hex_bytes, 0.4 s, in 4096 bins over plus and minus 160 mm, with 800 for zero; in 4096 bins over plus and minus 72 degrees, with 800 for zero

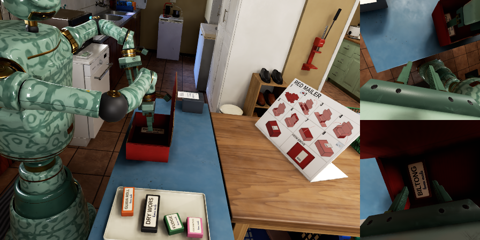R -62 573 936, 15 99 -1, 2 -1 -100, 62. L -172 470 1146, 25 94 -25, -50 -10 -86, 40. Base. Camera 628, 6 50 87, 99 -12 0

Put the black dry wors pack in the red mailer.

84ABEF57D8087F97D7764800800800800800800A2B800800800
